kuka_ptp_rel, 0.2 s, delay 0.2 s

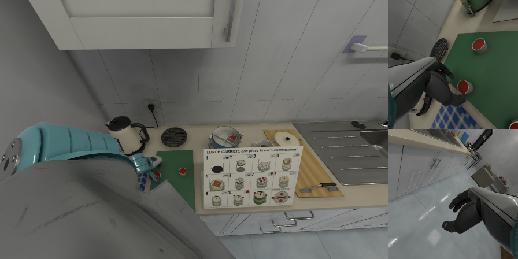R joints 18 67 -40 69 48 -31 44, 425 -607 111, 0 0 -100, 86 -50 0, 38, tips 15 20 124, 24 73 125, 7 73 125. L joints -48 33 13 121 4 -55 44, 183 445 70, -17 8 -98, -87 -47 12, 36, tips 15 -12 124, 15 -82 125, 6 -43 74. Torso joints 475. Base. Head 46 45. Camera 82 58 722, 50 51 -70, 72 -70 0

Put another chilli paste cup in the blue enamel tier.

R: GRIP(37.6)
L: PTP_REL {A1 1.54, A2 -0.94, A3 -1.32, A4 -3.09, A5 -1.21, A6 1.97, A7 -0.13}
L: GRIP(35.4)
